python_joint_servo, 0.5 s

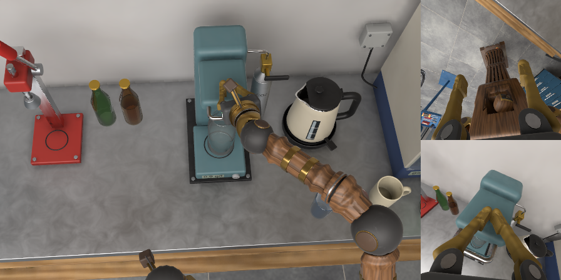R joints 150 26 9 73 95 33 -112, 673 -483 472, 77 -46 -44, -51 -86 0, 0. L joints 155 -11 40 64 -9 -89 41, 430 -30 444, 0 0 -100, 0 -100 0, 100. Torso joints 471. Camera 302 20 1510, 27 -32 -91, -75 -66 1
right.servo_j([2.626, 0.445, 0.152, 1.265, 1.657, 0.573, -1.952])
right.gripper.move(0.000)
left.servo_j([2.699, -0.188, 0.699, 1.116, -0.160, -1.559, 0.707])
left.gripper.move(0.100)
torso.move(0.471)

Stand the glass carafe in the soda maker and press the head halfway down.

right.servo_j([2.593, 0.419, 0.068, 1.363, 1.479, 0.484, -1.693])
left.servo_j([2.696, -0.190, 0.698, 1.111, -0.160, -1.561, 0.707])
